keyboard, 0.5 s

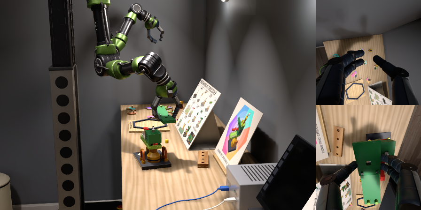R 29 445 1703, -2 100 2, -96 -1 -27, 48, tips 0 -32 145, 12 33 146, -12 33 147. L -5 206 2727, 31 91 26, 95 -27 -17, 20, tips 0 19 146, 12 -18 146, -12 -17 147. Base. Camera 650, 0 23 97, 100 1 0

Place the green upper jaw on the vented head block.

R> a46 f6 s12 e1 x15 L> x1
